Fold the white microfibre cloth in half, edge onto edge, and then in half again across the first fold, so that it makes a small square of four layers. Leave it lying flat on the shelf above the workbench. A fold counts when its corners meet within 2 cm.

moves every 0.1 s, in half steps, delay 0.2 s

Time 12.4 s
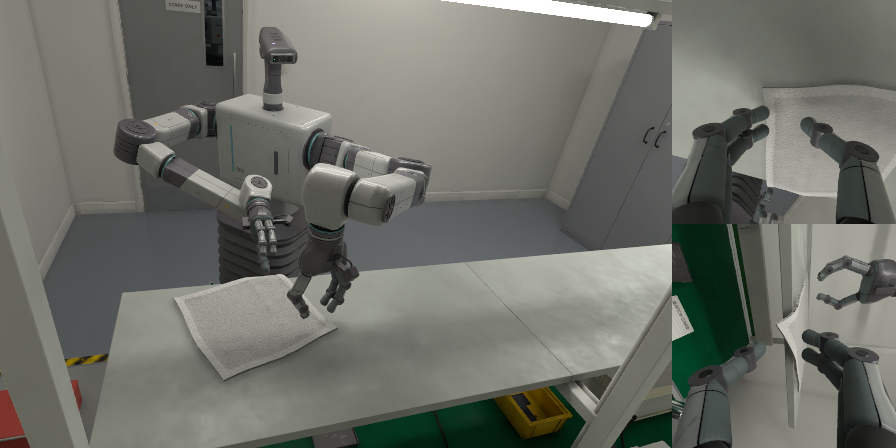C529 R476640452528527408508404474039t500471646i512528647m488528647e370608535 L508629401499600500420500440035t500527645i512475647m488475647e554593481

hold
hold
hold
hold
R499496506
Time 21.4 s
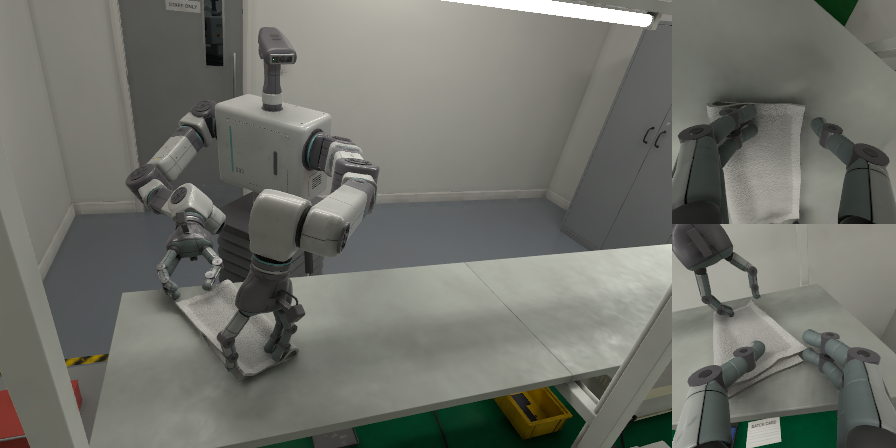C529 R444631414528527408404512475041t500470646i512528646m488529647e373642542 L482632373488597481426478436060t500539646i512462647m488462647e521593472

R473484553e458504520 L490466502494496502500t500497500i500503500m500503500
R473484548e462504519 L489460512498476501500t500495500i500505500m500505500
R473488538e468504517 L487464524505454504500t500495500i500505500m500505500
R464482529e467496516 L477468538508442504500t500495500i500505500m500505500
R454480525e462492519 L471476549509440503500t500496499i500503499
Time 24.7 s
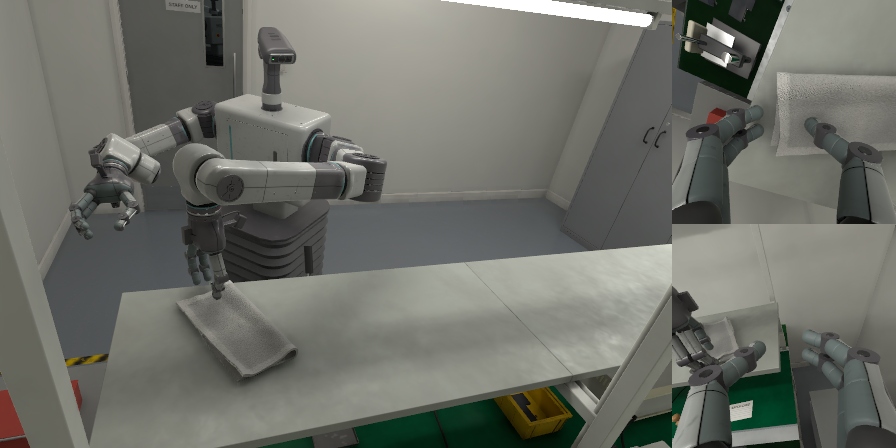C529 R400611426528527408404512475040t500471646i512528646m488528647e339630559 L453631414502600497566496425045t500532646i512470647m488470647e524590472

L500520500
L501514504
L501510504
L499508503
Lt500495500i500505500m500505500
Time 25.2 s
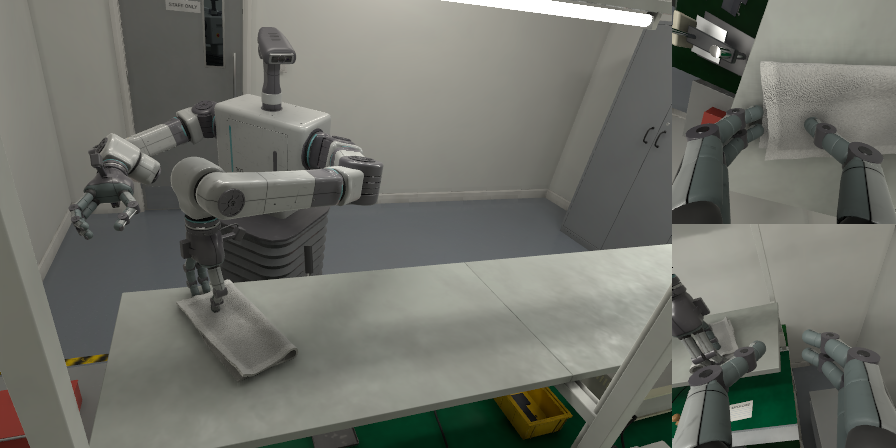C529 R400611427528527408404512475040t500471646i512528646m488528647e339630559 L453635411502600496566496425045t500532645i512470646m488470647e524591472

Lt500489500i500511500m500510500
L499506503t500495499i500503499m500504499
R498496501 Lt500485496i500510497m500510497
L499506506t500477492i500516495m500516495
Lt500477492i500516495m500516495
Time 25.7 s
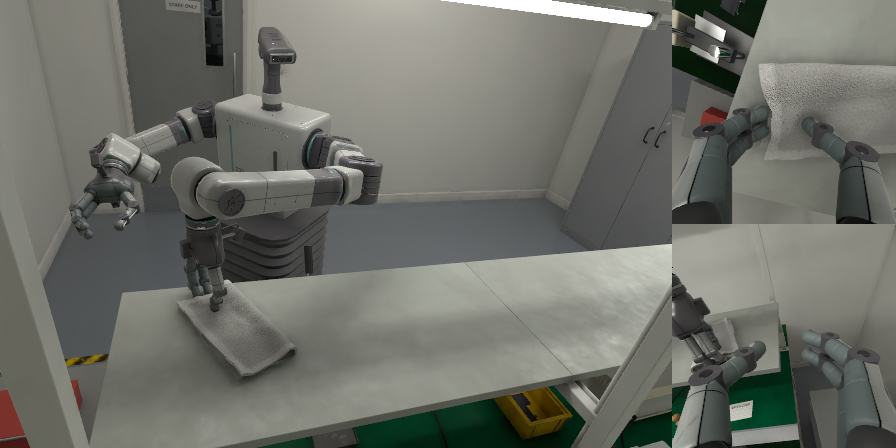C529 R400611426528527408404512475040t500471646i512528646m488528647e340630558 L453635410503600496566495425034t500528645i512476646m488476646e523591472

Lt500484494i500513496m500513496
L499500506t500489497i500510498m500510498
L499502506m500510498
L499504506t500489496i500510497m500510497
Lt500487495i500511496m500511496
Lm500511496
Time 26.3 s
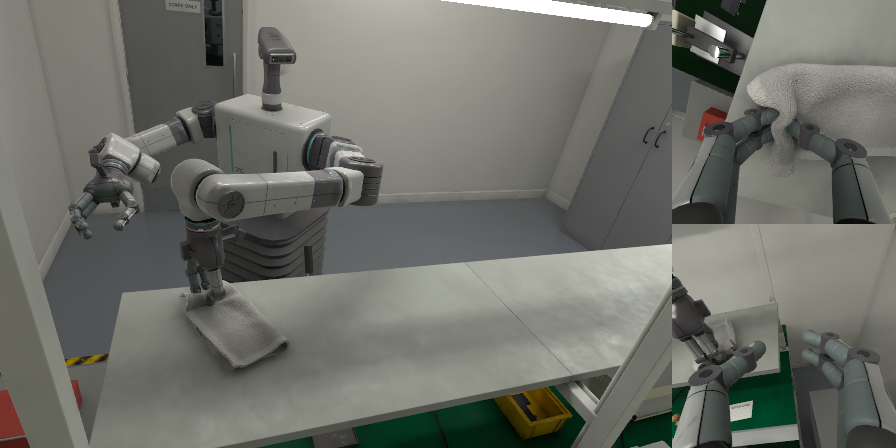C529 R399611426528527408404512475040t500471646i512528646m488528647e339630559 L453636411502600496566496425004t500511641i512489643m488489644e524592472

hold
Lt500486495i500511496m500512496
Lt500486494
Li500512496
Lt500486494m500513495
hold
Li500513495
L501498502t500485493
L504482499
L509464492
L517448483t500484493
L526446475m500514494
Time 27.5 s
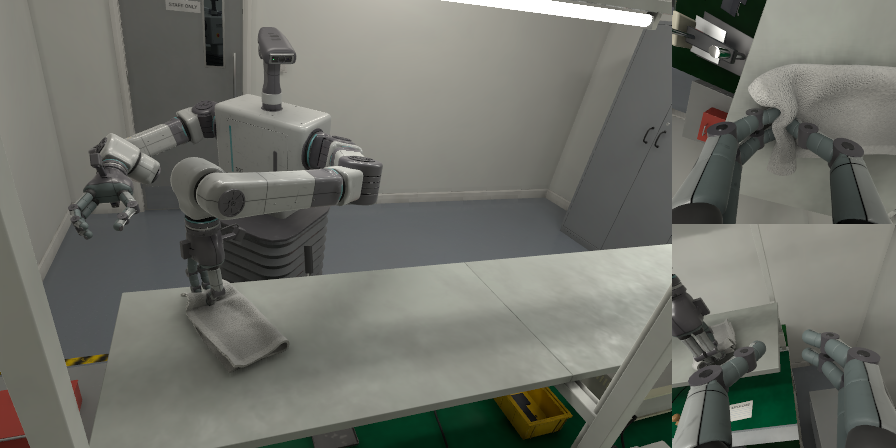C529 R399611426528527408404512475040t500471646i512528646m488528647e339630559 L454634410503600497566496425003t500510642i512490645m488490645e523590472

L534452464i500514494
L536468458t500484492
L538488457i500515494
L538504457
L534518462
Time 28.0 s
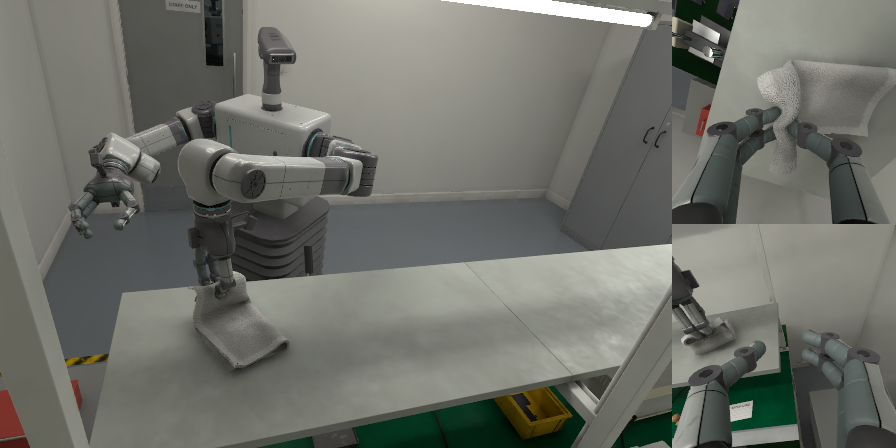C529 R399611426528527408404512475040t500471646i512528646m488528647e339630559 L462623400502600497566496425003t500510643i512489645m488490645e518587473

L530528470
L524530479
L517522486
hold
hold
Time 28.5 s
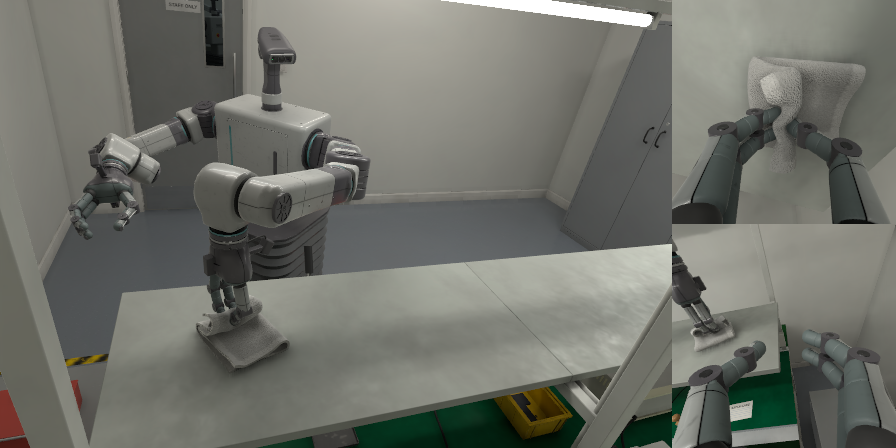C529 R399611426528527408404512475040t500471646i512528646m488528647e339630559 L470630390502600497566496425003t500510643i512490645m488490645e516590472

hold
hold
hold
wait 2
Lt500487494i500511495m500511496
L501498504t500503500i500497500m500497500
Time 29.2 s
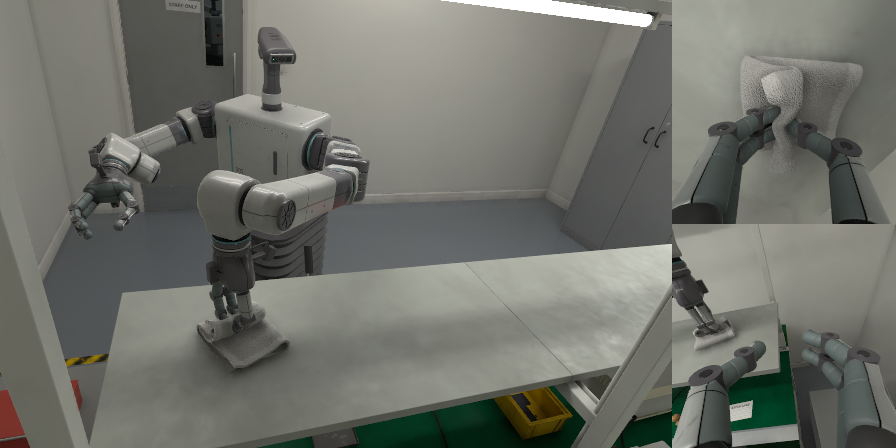C529 R399611426528527408404512475040t500471646i512528646m488528647e339630559 L471631389503600497566496425003t500510643i512489645m488490645e516590472

Lt500521502i500481501m500480501
Lt500527502i500477501m500477501
Lt500525502i500477501m500477501
Lt500512500i500487500m500487500
Lt500503500i500495500m500494500
hold
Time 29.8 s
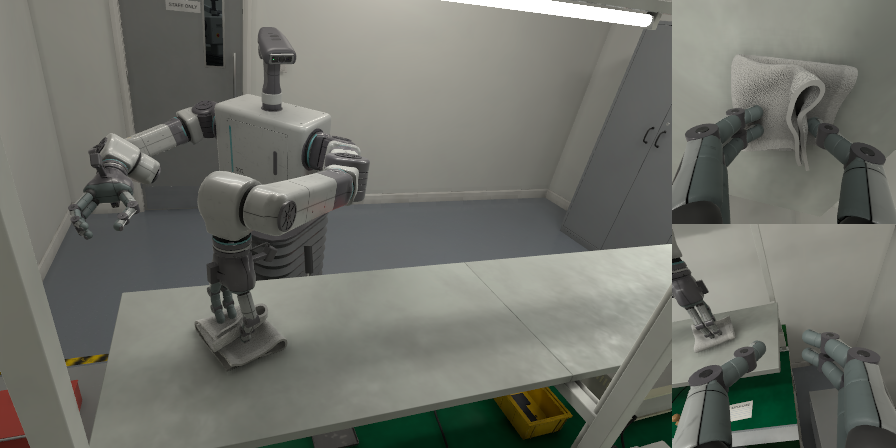C529 R399611426528527408404512475040t500471646i512528646m488528647e339630559 L471631389503600497566496425056t500538645i512464646m488465646e516590472

L501496504
L504496502
L506496498
L508494494
L510494493
L512494492497500499500
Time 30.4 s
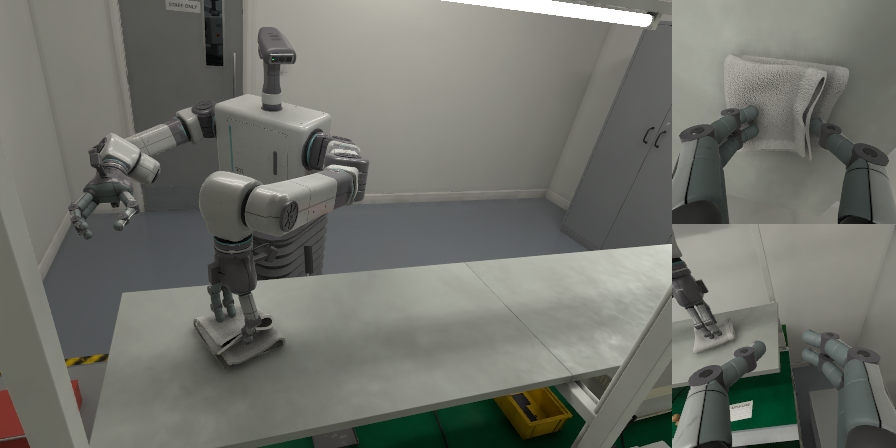C529 R399611426528527408404512475040t500471646i512528646m488528647e339630559 L472631388502600497566496425056t500537645i512464646m488464646e514590472

L513494491496502501500
L515492490494500502500
L516492489493500500500
L516492489491500501500
L516490489491500501500
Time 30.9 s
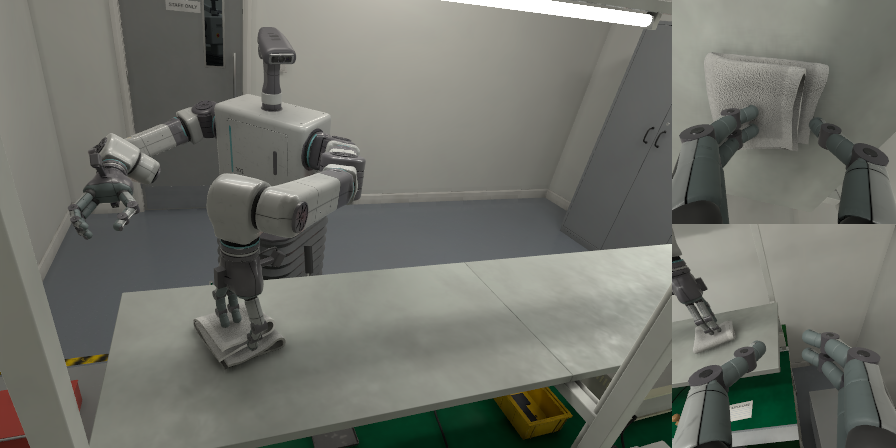C529 R399611426528527408404512475040t500471646i512528646m488528647e339630559 L475630384502600494565494425056t500537645i512464646m488464646e514590472

L518486487491500501500
L516482489491500501500
L513478491492500503500
L508474494492500503500
L506470498493500500500
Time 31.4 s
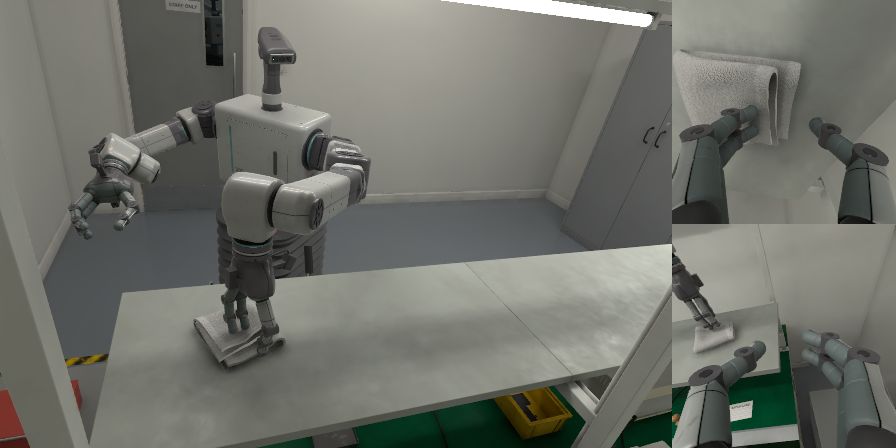C529 R399611426528527408404512475040t500471646i512528646m488528647e339630559 L480626379500599486565489425056t500537645i512464646m488464646e517588472

L504474502
hold
hold
hold
L495498511501500504500t500506500i500494500m500495500
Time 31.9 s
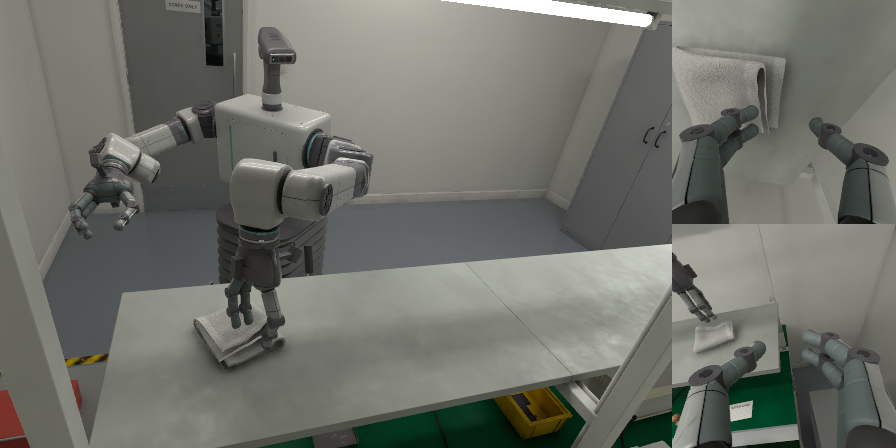C529 R399611426528527408404512475040t500471646i512528646m488528647e339630559 L481622378500599483565487426056t500537645i512464646m488464646e517587473

L494498516504500509500t500511500i500488500m500489500
L492500520508500512500t500516500i500484500m500484500
L487502526510500515500t500518500i500482500m500482500
L483506529511502516500
L485508527513502518500t500507500
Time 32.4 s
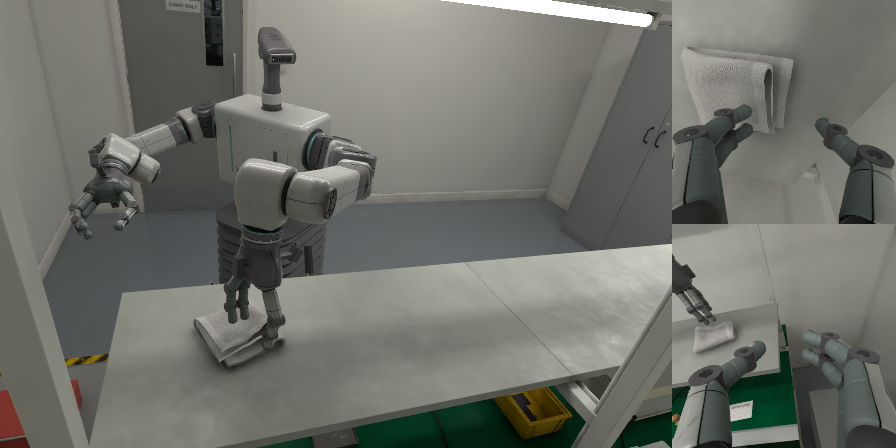C529 R399611426528527408404512475040t500471646i512528646m488528647e339630559 L479623380493599487566495425081t500550645i512452647m488452647e520588472

L485510527513500518500
L487512526511500516500
L490510521509500513500
L491506516505500511500
L494506512505500507500
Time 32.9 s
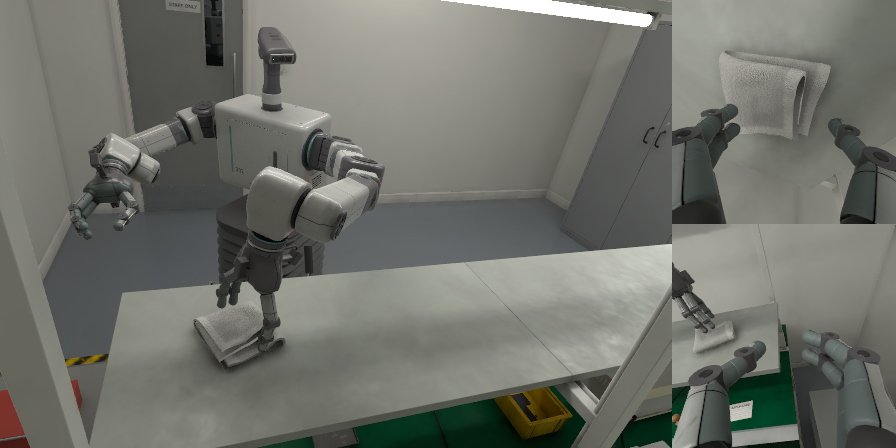C529 R399611426528527408404512475040t500471646i512528646m488528647e339630559 L475626386478597498565513425100t500559646i512442647m488442647e525593472

L497508509502500503500
L496510508
L499512506
L499512506
L501512504
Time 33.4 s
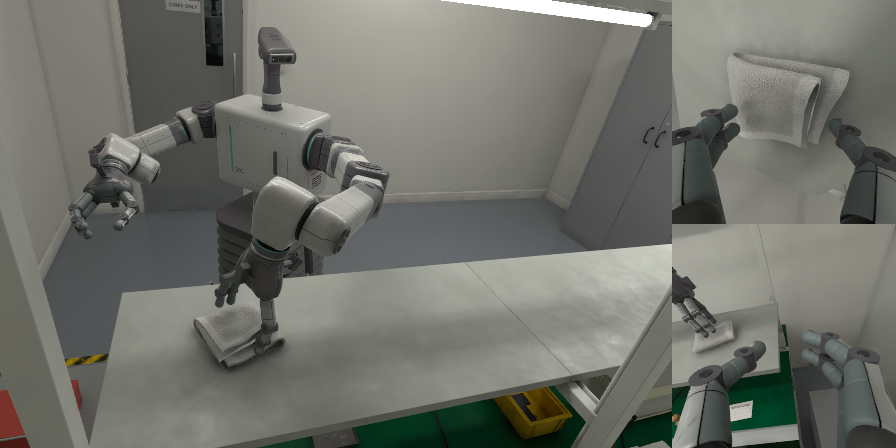C529 R399611426528527408404512475040t500471646i512528646m488528647e339630559 L474629388474596500564518426100t500559646i512442647m488442647e527595472

L501510504
L499506506
L499504506
L498502504
hold
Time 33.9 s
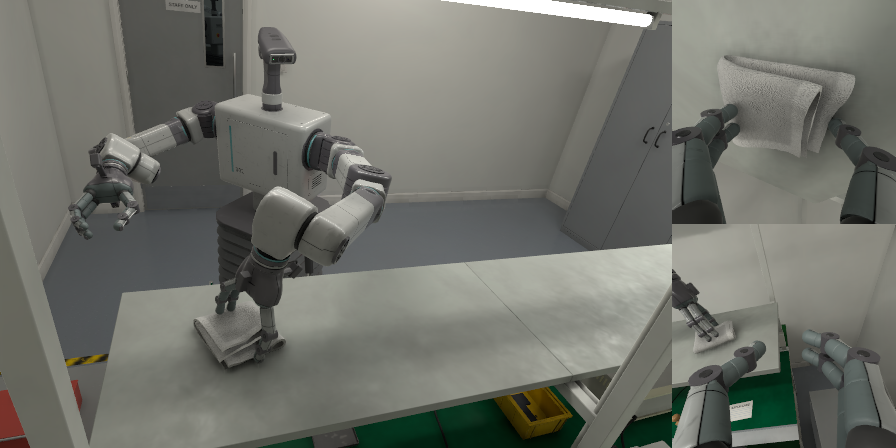C529 R399611426528527408404512475040t500471646i512528646m488528647e339630559 L474633388474596500564518426100t500559645i512442647m488442647e529597472

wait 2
L501498504t500498500i500502500m500502500
L501498502t500496500m500503500
L503498501t500493501i500503501m500504501
L503498501501502502500t500484501i500510501m500511501
L503498501t500475500i500518501m500518501
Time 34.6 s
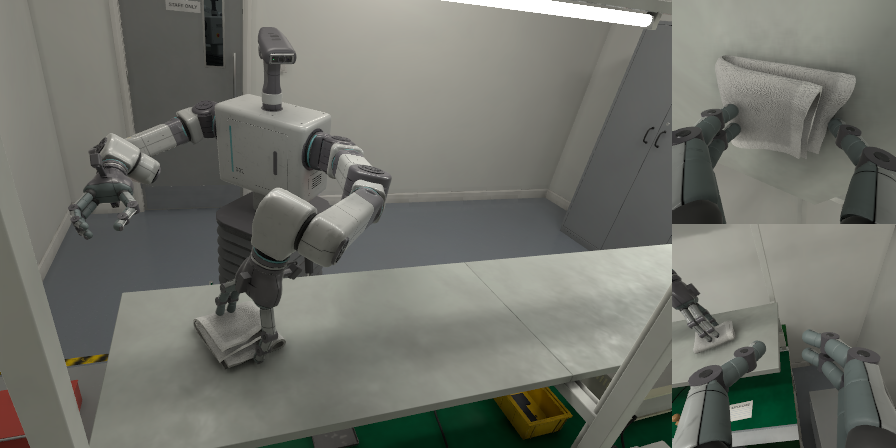C529 R399611426528527408404512475040t500471646i512528646m488528647e339630559 L475633388474597500564518426097t500557645i512443647m488444646e528597472

L501498502502500503500t500475498i500519500m500518500
L501498502t500481497i500517499m500515499
L503496501501500502500t500489497i500512498m500511498
L504496502503500501500t500488497i500516497m500515497
L504496502t500493499i500511498m500511498
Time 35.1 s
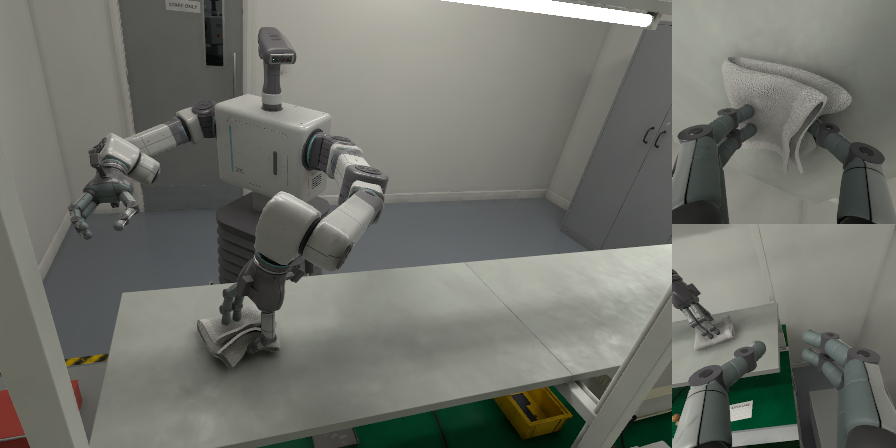C529 R399611426528527408404512475040t500471646i512528646m488528647e339630559 L475633387472596502564520425047t500528644i512463647m488465647e526597471

Lt500497501m500506500
Li500504500
Lt500503502i500502501m500500501
Lt500501501
hold
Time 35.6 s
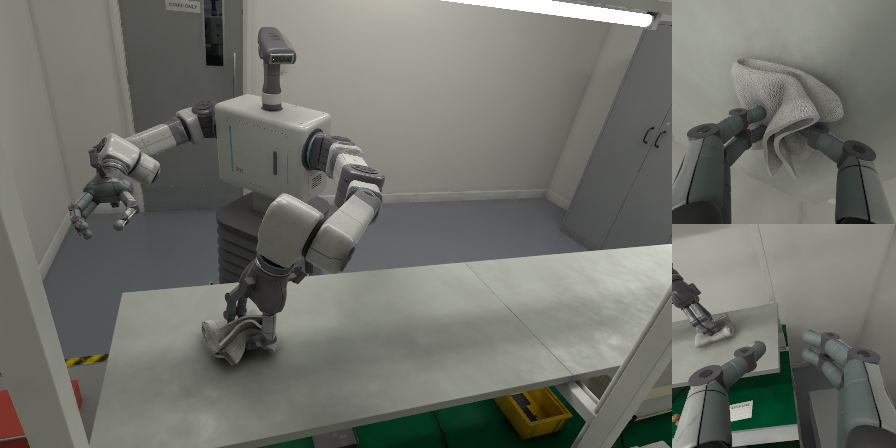C529 R399611426528527408404512475040t500471646i512528646m488528647e339630559 L476633386472596503564521426031t500522644i512473646m488475646e525597471

hold
Lt500500501
Lt500501501
hold
hold
hold
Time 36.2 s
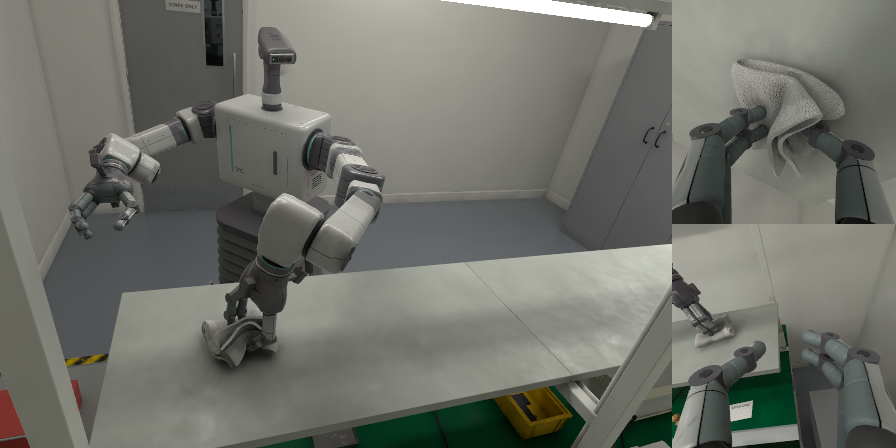C529 R399611426528527408404512475040t500471646i512528646m488528647e339630559 L476633386472596503564521426033t500525646i512473647m488475646e525597471

L498496504497500499500t500503500i500498500m500497501
Lt500514501i500489501m500487502
L499496506t500522500i500481500m500479501
L499496506499500498500t500521500i500481500m500479500
Li500483499
Lt500506499i500490499
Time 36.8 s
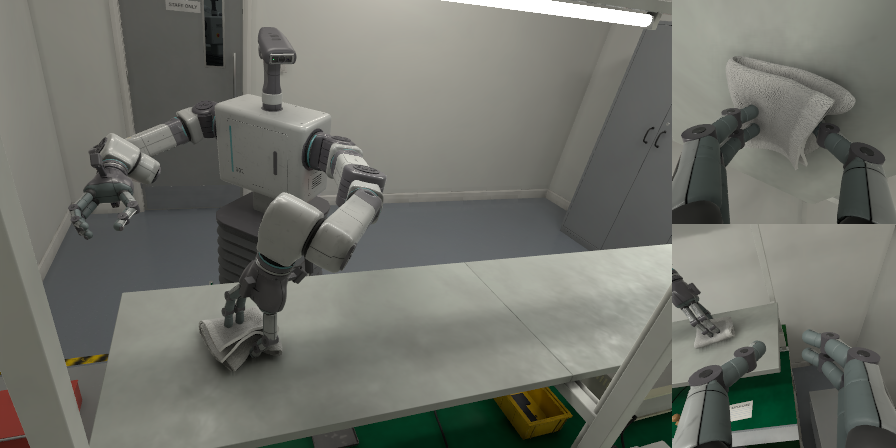C529 R399611426528527408404512475040t500471646i512528646m488528647e339630559 L476633386473596502564519425074t500546646i512455647m488455647e525596471

Li500497499
Li500501500
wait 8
L499490506
L501482504
L501474504
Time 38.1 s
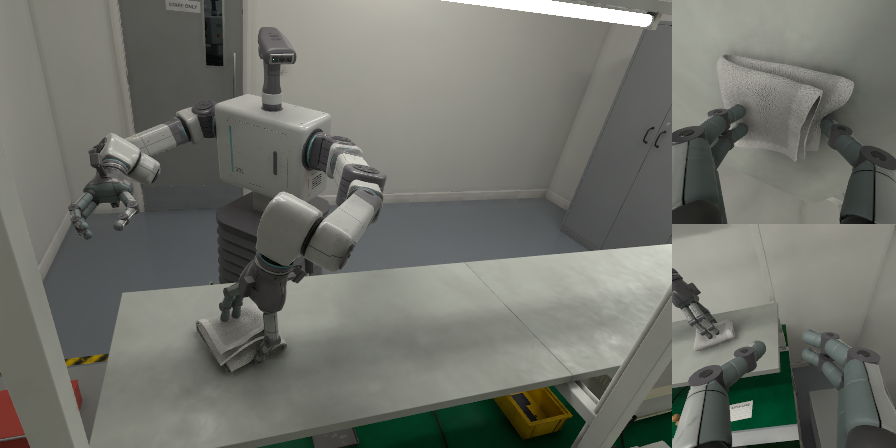C529 R399611426528527408404512475040t500471646i512528646m488528647e339630559 L476633386473596502564519426082t500550645i512451647m488451647e525596471

L501472504t500497500i500503500m500502500
L501476504499500498500t500492500i500508500m500508500
L499482503496500498500t500489500i500512500m500511500
L501488502496500498500t500491500i500512500m500511500
L504492502496500498500t500492500i500512500m500512500
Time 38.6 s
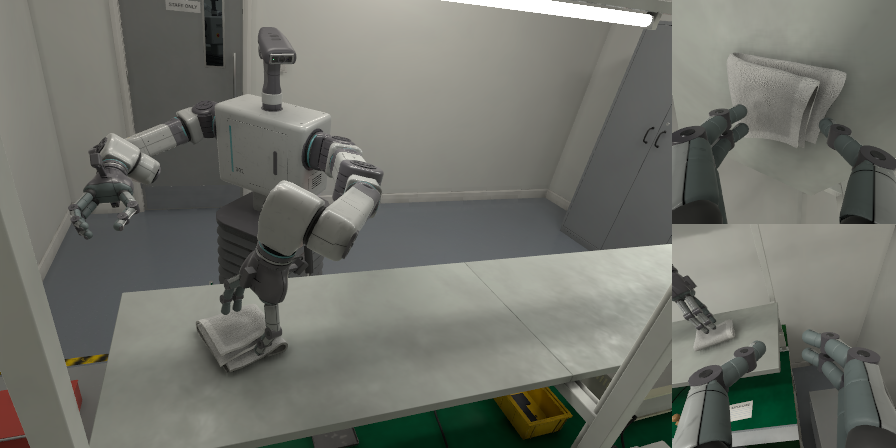C529 R399611426528527408404512475040t500471646i512528646m488528647e339630559 L476628386473596501564519425073t500545645i512455647m488455647e523593472

L502494503498500497500t500496500i500505500m500505500
L501494504498500497500t500496500i500505500m500505500
L498492504496500498500t500495500m500504500
L501494504t500497500m500504499
L501496504499500498500t500489498i500509498m500509498
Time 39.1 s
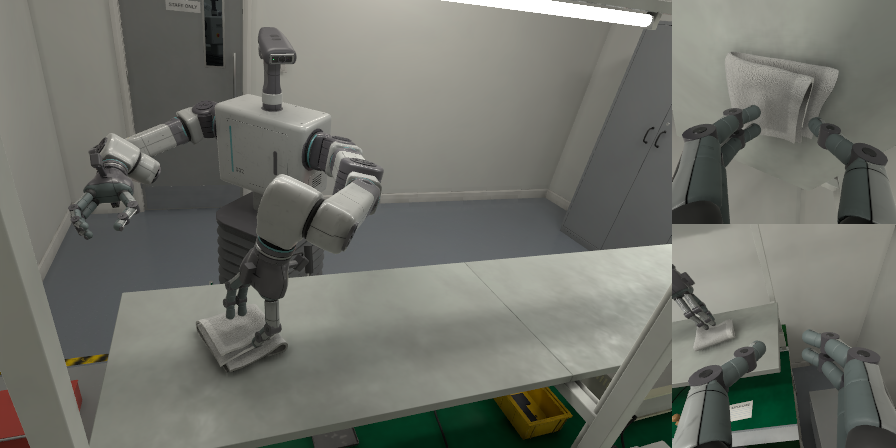C529 R399611426528527408404512475040t500471646i512528646m488528647e339630559 L477626385475597498564515425051t500535645i512467647m488467647e524593472

Lt500498500i500502500m500502500
Lt500501500i500499500m500499500
Lt500504501
hold
hold
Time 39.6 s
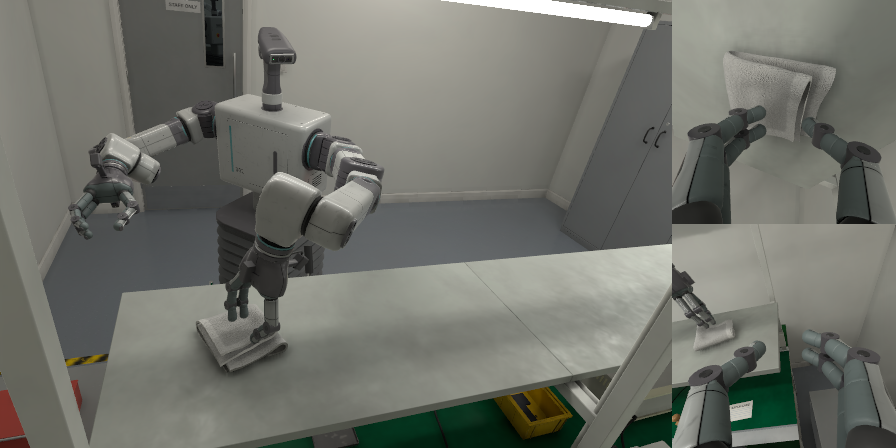C529 R399611426528527408404512475040t500471646i512528646m488528647e339630559 L477626384476597498564514425044t500531645i512470646m488470646e524592472

hold
L499506506503500501500
L498516504504500499500
L498520504
L499518506
L499514506
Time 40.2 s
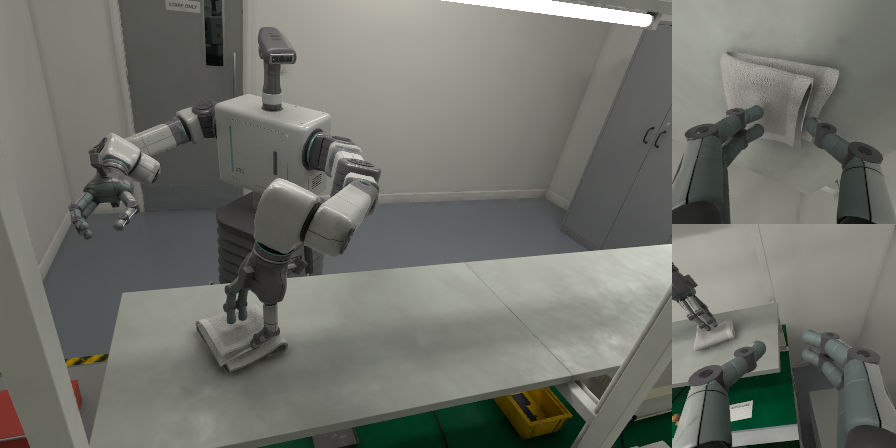C529 R399611426528527408404512475040t500471646i512528646m488528647e339630559 L477629384477597500564515425045t500532645i512470646m488470646e522594471

L502510506
hold
hold
hold
Lt500495500i500505500m500505500
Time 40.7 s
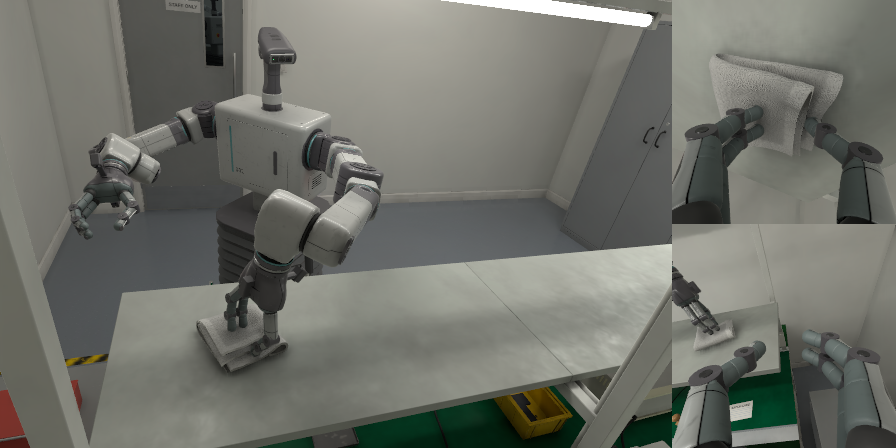C529 R399611426528527408404512475040t500471646i512528646m488528647e339630559 L477632384476597500564515425045t500532645i512469646m488470646e524595471

Lt500489500i500511500m500511500
Lt500495499i500503500m500503500
Lt500486496i500511498m500510498
Lt500478492i500517495m500516495
Lt500478491i500519494m500518494
Lt500485494i500515496m500514496
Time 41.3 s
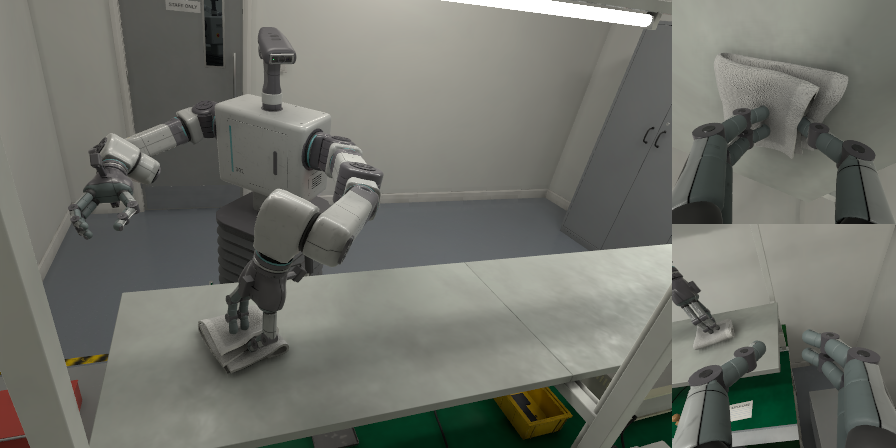C529 R399611426528527408404512475040t500471646i512528646m488528647e339630559 L477632384476597500564515425016t500515642i512482645m488483645e523595471

Lt500490497i500511497m500511497
L499498506
Lt500489496i500511496m500510497
Lt500488495i500512496m500512496
Li500513495
Lt500487494m500513495
Li500514495
Lt500486493
Li500514494m500513494
Li500514494m500514494
Lt500485493
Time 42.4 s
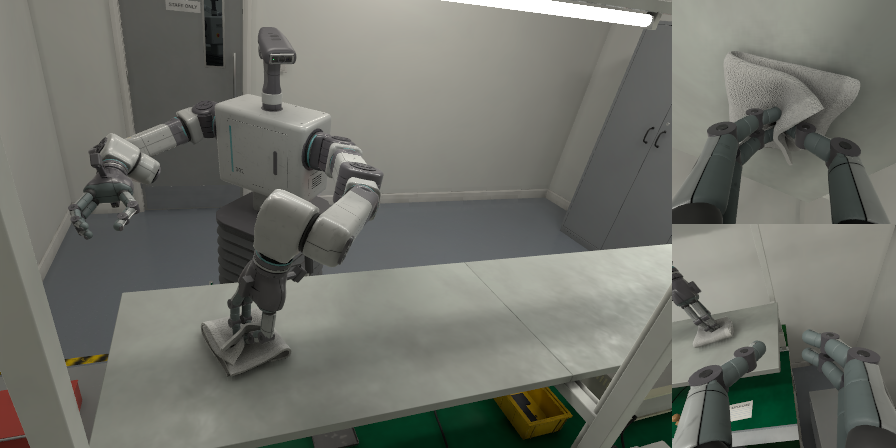C529 R399611426528527408404512475040t500471646i512528646m488528647e339630559 L477632384476597500564515425000t500507642i512489645m488490645e523595471

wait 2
L499488503i500515494
L499476503497500499500t500485492m500515494
L502470503496500501500
L506468501496500501500
L506470498494500502500t500484492i500516493m500515493
L505476497491500501500
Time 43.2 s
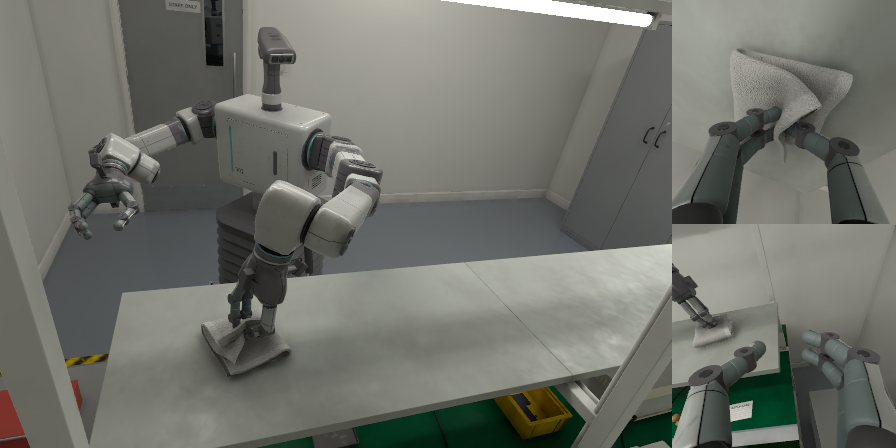C529 R399611426528527408404512475040t500471646i512528646m488528647e339630559 L478628383476597497564514425000t500507642i512490646m488491645e523593472

L509490496
L508500494496500501500
L503512498
L503522501
L501524504502500499500
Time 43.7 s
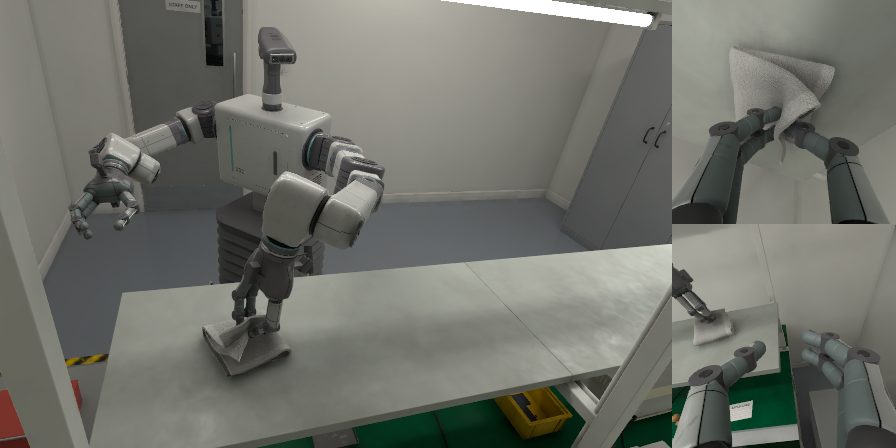C529 R399611426528527408404512475040t500471646i512528646m488528647e339630559 L479627381475597493564511424000t500507643i512490646m488491645e524593472

L499518506504500499500
L497508507
hold
hold
hold
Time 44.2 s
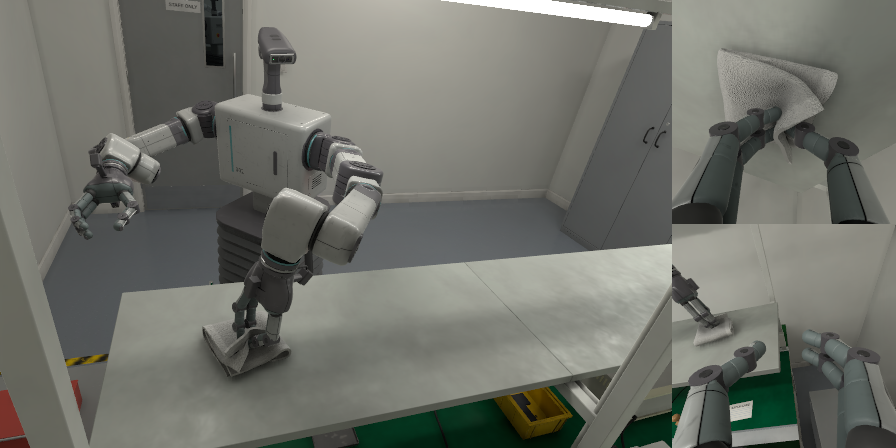C529 R399611426528527408404512475040t500471646i512528646m488528647e339630559 L479631381476597495564512424000t500507643i512490646m488491645e523594471

L502496503
L503496501
L504496499496500501500t500494497i500506497m500506497
L506498498493500500500t500514502i500488501m500488501
L509498499t500526503i500478501m500475501
L504498499496500501500t500529503i500476501m500476501
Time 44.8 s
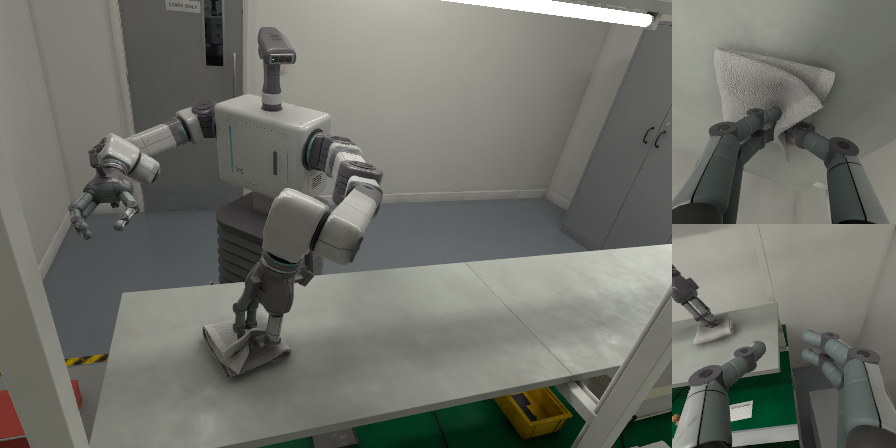C529 R399611426528527408404512475040t500471646i512528646m488528647e339630559 L480631379475597493564511424004t500509643i512488646m488489645e525595472

L504498499t500520501m500482500
L506498498497500499500t500509500m500492500
L506496498497500499500
L506494498496500501500
L506494498
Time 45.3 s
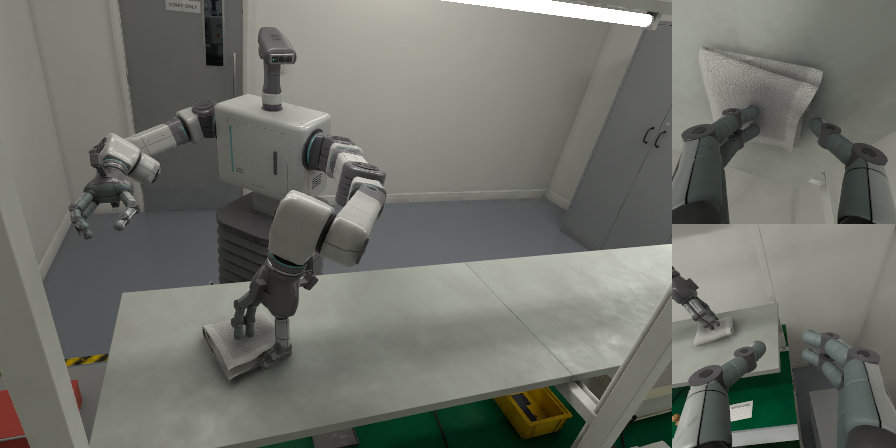C529 R399611426528527408404512475040t500471646i512528646m488528647e339630559 L482631378475596490564509424056t500537646i512464647m488464647e525595472

L506494498496500501500
L504494499496500501500
L506494498496500501500
L505492497496500501500
L505490497494500502500
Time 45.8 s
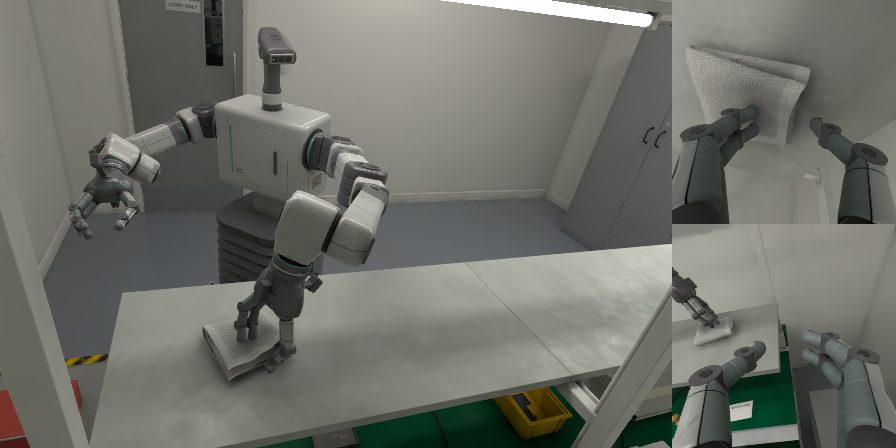C529 R399611426528527408404512475040t500471646i512528646m488528647e339630559 L484630375474596487564507424056t500538646i512464647m488464647e526595472

L506488498494500502500
L507488500496500501500
L506484498496500501500
L504482499496500501500
L499480503
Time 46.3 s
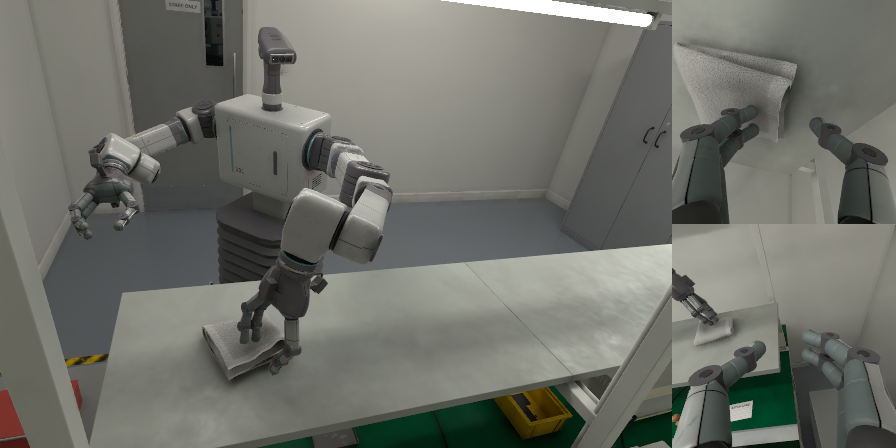C529 R399611426528527408404512475040t500471646i512528646m488528647e339630559 L486628373473595482564504423056t500538646i512464647m488464647e527594472

L499482506497500499500
L499488506
hold
L499496506
hold
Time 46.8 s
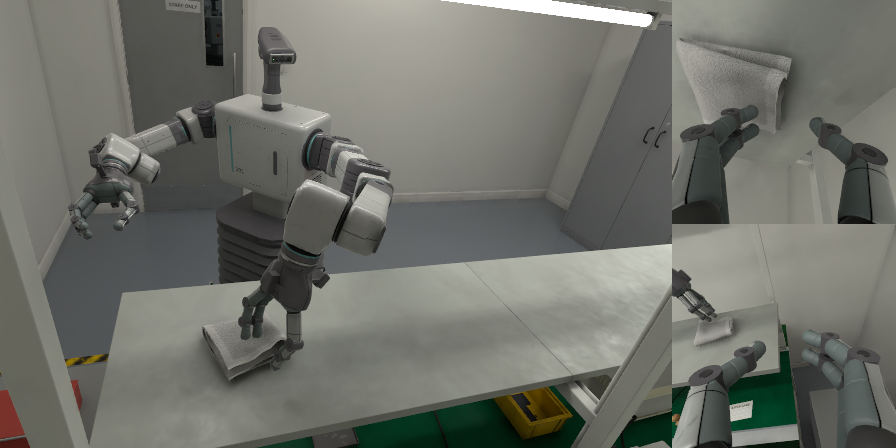C529 R399611426528527408404512475040t500471646i512528646m488528647e339630559 L486625373473595481564502423056t500538646i512464647m488464647e527593472

L500496507499500498500
L507492507497498485500
L516486509497496471500
L520482511498494465500
L520484511499494467500
L521496512501496477500
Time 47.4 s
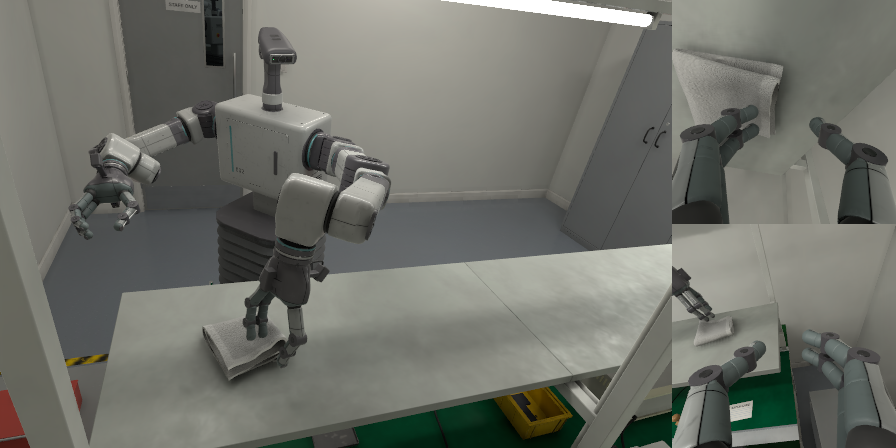C529 R399611426528527408404512475040t500471646i512528646m488528647e339630559 L489624373490597479565490425056t500538646i512464647m488464647e525589473

L519510516506498491500
L517522515508498497500
L508528512509500499500
L501526509
L497522507504500499500
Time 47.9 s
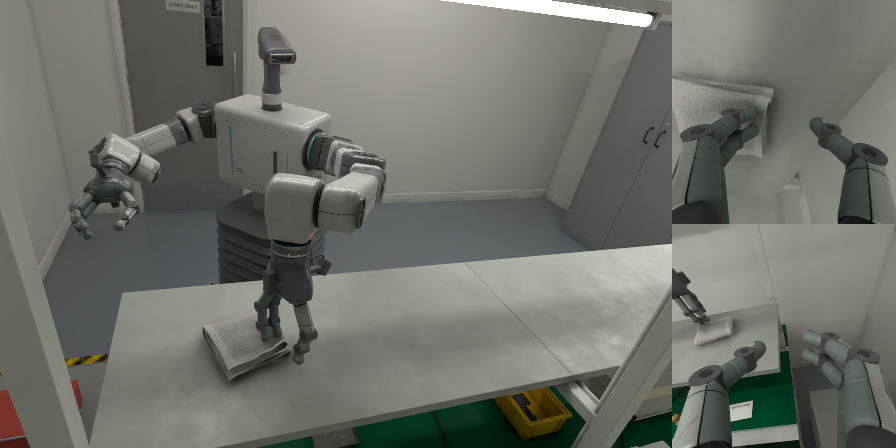C529 R400611426528527408404512475040t500471646i512528646m488528647e339630559 L494628375501599483566487426056t500538646i512464647m488464647e524589473

L499512506
L497502507
L499488506497500499500
L499476506
L498462504496500501500
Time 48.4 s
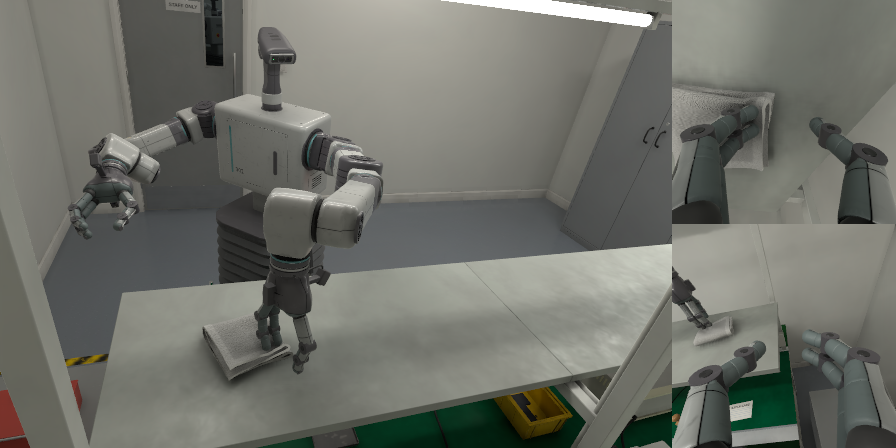C529 R399611426528527408404512475040t500471646i512528646m488528647e339630559 L494630376501599485566488425056t500538646i512464647m488464647e524591472

L494456502493500500500
L495468503
hold
L501496504498500501500
hold
